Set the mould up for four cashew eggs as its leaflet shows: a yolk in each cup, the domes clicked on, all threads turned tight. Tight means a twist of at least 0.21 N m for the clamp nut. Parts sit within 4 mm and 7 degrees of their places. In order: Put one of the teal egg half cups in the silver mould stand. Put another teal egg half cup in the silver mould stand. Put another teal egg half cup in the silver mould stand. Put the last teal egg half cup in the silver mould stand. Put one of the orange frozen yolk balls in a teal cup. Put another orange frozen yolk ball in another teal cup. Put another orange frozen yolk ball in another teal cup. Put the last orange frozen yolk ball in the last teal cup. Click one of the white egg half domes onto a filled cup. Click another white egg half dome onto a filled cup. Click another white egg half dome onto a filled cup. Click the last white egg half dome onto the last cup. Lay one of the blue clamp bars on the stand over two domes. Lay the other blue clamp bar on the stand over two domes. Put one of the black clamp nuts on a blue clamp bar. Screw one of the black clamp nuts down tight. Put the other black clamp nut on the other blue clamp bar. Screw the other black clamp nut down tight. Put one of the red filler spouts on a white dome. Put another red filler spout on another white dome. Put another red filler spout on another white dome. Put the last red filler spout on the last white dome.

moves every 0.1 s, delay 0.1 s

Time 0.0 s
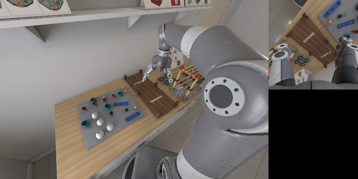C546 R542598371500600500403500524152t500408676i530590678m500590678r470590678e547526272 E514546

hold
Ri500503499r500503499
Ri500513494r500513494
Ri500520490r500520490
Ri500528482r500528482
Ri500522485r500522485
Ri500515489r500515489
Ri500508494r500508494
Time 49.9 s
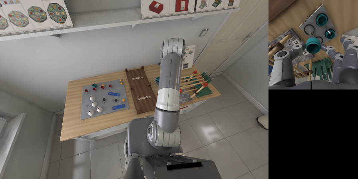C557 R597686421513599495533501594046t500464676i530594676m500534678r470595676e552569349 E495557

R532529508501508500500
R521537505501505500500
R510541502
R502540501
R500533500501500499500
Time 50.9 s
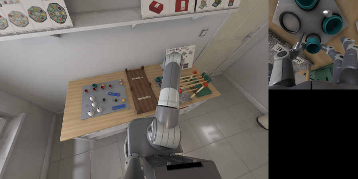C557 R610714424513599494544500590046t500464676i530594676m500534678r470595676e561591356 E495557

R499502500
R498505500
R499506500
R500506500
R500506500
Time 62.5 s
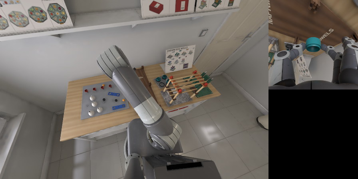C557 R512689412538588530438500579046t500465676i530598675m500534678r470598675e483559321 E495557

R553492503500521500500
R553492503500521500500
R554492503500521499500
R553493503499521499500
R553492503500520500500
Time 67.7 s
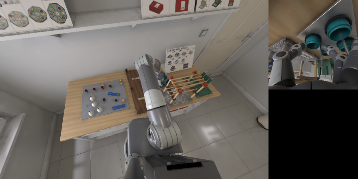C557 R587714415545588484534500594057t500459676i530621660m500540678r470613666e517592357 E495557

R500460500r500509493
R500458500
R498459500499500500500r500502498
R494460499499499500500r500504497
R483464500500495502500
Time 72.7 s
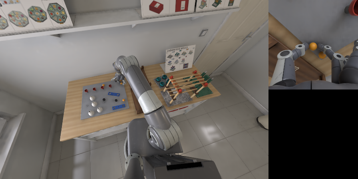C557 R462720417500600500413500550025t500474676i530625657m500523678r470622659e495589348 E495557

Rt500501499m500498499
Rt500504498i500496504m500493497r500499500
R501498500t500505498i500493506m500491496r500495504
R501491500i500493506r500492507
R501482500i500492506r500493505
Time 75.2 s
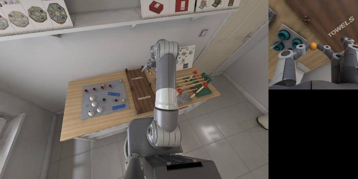C557 R556690434500600500413500550023t500475676i530594676m500522678r470596676e545570351 E495557

R550502509
R549502510
R551502510
R551503510500500499500
R549503509
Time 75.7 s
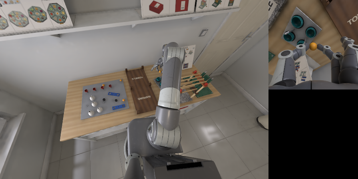C557 R584691440500600499413501550023t500475676i530594676m500522678r470595676e558582354 E495557

R545503508
R536505506
R523508505
R511506503
hold
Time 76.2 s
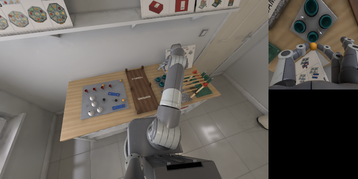C557 R601694443501600499413501550023t500475676i530594676m500522678r470595676e567594355 E495557

hold
hold
R499508500
R499518500
R499527501
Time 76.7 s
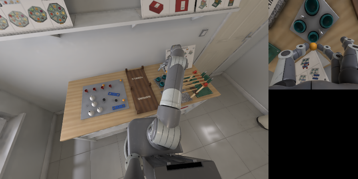C557 R601698443501600499413501550023t500475676i530594676m500522678r470595676e568596356 E495557

R500530501
R500528500
R500522500
R500515500
R500510500
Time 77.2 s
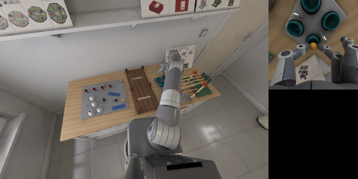C557 R601711443501600499413501550023t500475676i530594676m500522678r470595676e568606357 E495557

hold
hold
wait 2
Rt500504499m500494498r500499500
R500499500t500501500m500498500r500499500
R500498500t500499500m500501500r500501500
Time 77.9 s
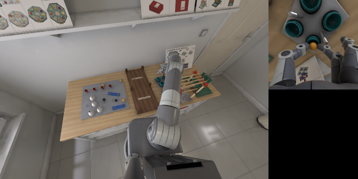C557 R601712443501600500413501550023t500475676i530594676m500522678r470595676e568607357 E495557

R500496500t500498500m500502500r500501500
R499490499t500496500m500503500
R497482498t500495500m500504500
R489475495t500494500i500514492m500506500r500514492
R479472490i500520489r500517490
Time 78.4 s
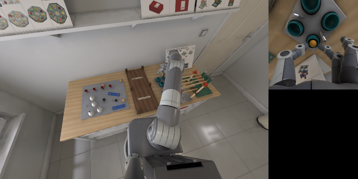C557 R600706442501600500413501550031t500471676i530595676m500526678r470596676e567598356 E495557

R467473486i500520488m500504500r500517490
R460478482i500514490r500516489
R456482481i500512491r500513490
R456484482
R454487485r500505495
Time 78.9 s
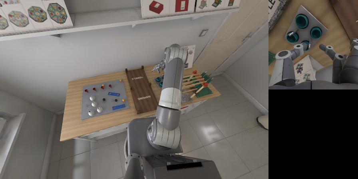C557 R580694434501600500413501550040t500467676i530621660m500530678r470621660e555573351 E495557

R451491489i500502498
R449495492
R449498494r500501499
R450500495e473494498
R450502497e473497499
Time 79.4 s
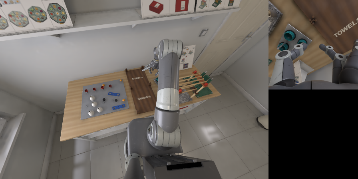C557 R552690429501600500413501550040t500467676i530624657m500530678r470624657e541565348 E495557

R449503499e474500500
R449505500500499501500e474503500
R449506500e475505501
R449506500
R449507501
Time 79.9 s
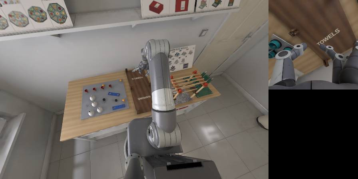C557 R524693428500600500413501549040t500467676i530624657m500530678r470624657e526567348 E495557

R450508501
R450507501
R450507501
R449506501
R450507501
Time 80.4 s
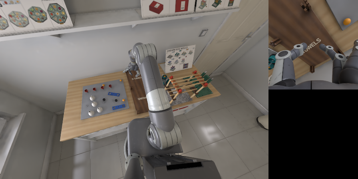C557 R495697429500600499413501549040t500467676i530624657m500530678r470624657e512574349 E495557

R450507501
R450507501
R451506501
R454507501
R465509501
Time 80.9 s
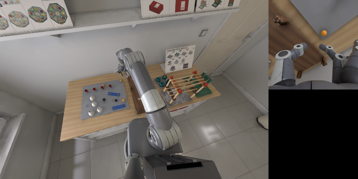C557 R468701430501600499413501549040t500467676i530624657m500530678r470624657e498587349 E495557

R478510500
R490506500
hold
R500500500
hold
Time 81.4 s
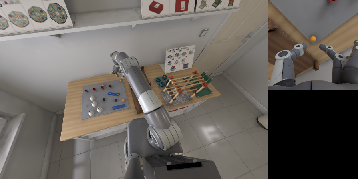C557 R459704430500600500413501549040t500467676i530624657m500531678r470624657e495592349 E495557

R500501500
R500506500
R500513500
R500520500
R500522500
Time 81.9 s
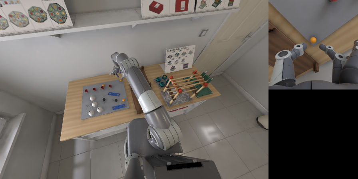C557 R459709430500600500413501549040t500467676i530624657m500531678r470624657e495595350 E495557

R501523500
R500521500
R500518500
R500513500
R501506500
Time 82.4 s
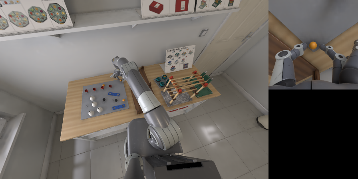C557 R459720430500600499413501549040t500467676i530624657m500531678r470624657e495603351 E495557

hold
hold
hold
Rt500504500m500495500
R500500500t500505500
Rt500505500m500494500
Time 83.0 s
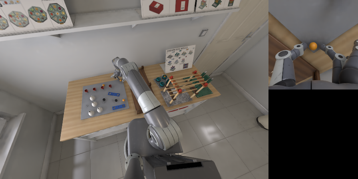C557 R459720430500600500413500549034t500470676i530624657m500527678r470624657e495603351 E495557

Rt500505500m500494500
Rt500505500m500494500
Rt500505500m500494500
Rt500501500m500499500
Rt500503499i500498502m500494498r500499502
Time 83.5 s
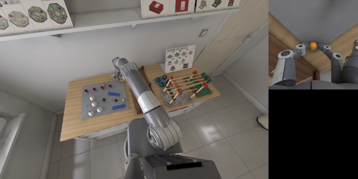C557 R459720430500600500413500549025t500474676i530624657m500522679r470624657e495603351 E495557

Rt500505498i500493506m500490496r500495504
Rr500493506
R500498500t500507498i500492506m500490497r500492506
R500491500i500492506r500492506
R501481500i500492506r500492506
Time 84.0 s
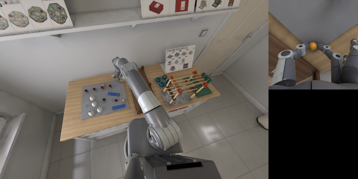C557 R459719430500600500413500549023t500475676i530615664m500521678r470616664e495602351 E495557

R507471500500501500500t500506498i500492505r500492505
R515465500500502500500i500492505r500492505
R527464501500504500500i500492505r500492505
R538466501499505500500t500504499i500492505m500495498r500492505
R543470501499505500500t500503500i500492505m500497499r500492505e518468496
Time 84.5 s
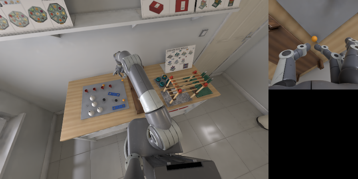C557 R470701430500600500416500554008t500480674i530604672m500512675r470604671e501584349 E495557

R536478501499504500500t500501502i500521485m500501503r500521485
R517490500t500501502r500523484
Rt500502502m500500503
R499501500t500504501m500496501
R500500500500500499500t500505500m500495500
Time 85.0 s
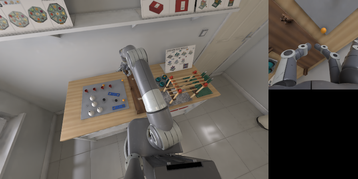C557 R480696430500600500418500557006t500483676i530624658m500512679r470624658e505578348 E495557

Rt500506500m500495500
Rt500506500
Rt500496500m500508500
R500499500t500486499m500516499
R500496500t500480499m500521499
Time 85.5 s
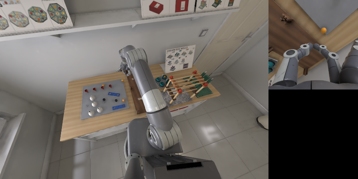C557 R480695430500600500418500557007t500484676i530624657m500514678r470625657e505578348 E495557

R500489500
R496487500500502500500
R485495500500508500500
R475508500500514500500
R470522500500516500500
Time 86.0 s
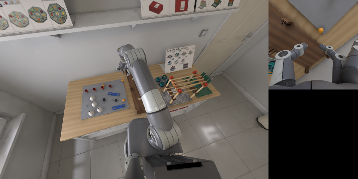C557 R474693430500600500425500566039t500468676i530624657m500530678r470625657e501579347 E495557

R473528500500515500500
R481525500500511500500
R489517500501507500500
R495508499
R499502500
